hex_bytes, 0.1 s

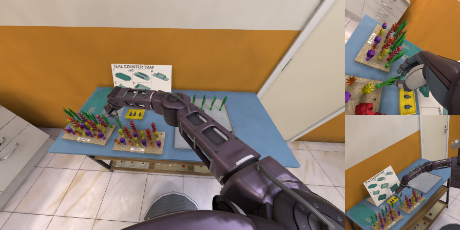R -311 485 394, 0 100 0, -88 0 48, 13, tips 13 27 104, 20 52 105, 5 53 105, -9 36 47, -18 35 43. Base. Head -12 50. Camera 646, 0 77 64, 100 0 0

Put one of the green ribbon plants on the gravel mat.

80B7FB815800800800FEF7F97B181B80D81E80680382680C800800800800800800800800800800800
